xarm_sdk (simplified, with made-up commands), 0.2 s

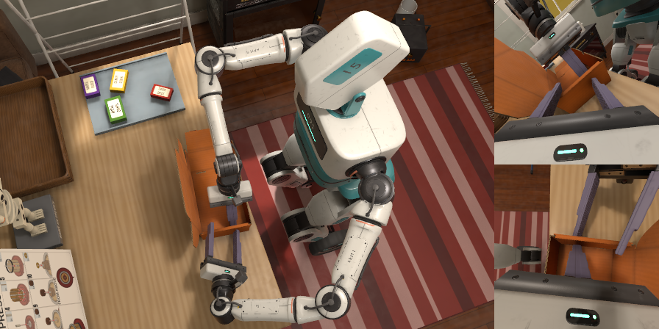R 415 139 26, 6 44 -89, 99 -14 0, 0. L 453 160 68, -28 -89 -35, -79 42 -44, 77. Base. Camera 547 502 1588, -14 -32 -93, -95 32 4
right.set_servo_cartesian([415.4, 139.5, 26.1, 179.9, -26.6, 82.2])
right.set_gripper_position(0)
left.set_servo_cartesian([453.0, 160.3, 67.9, -128.1, -55.6, -164.6])
left.set_gripper_position(509)
base.move(0.0, 0.0, 0.0)

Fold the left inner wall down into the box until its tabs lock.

right.set_servo_cartesian([415.8, 146.9, 28.5, 179.9, -28.0, 82.3])
right.set_gripper_position(2)
left.set_servo_cartesian([452.0, 152.0, 65.5, -127.9, -56.1, -163.8])
left.set_gripper_position(500)
base.move(0.0, -0.1, 0.0)
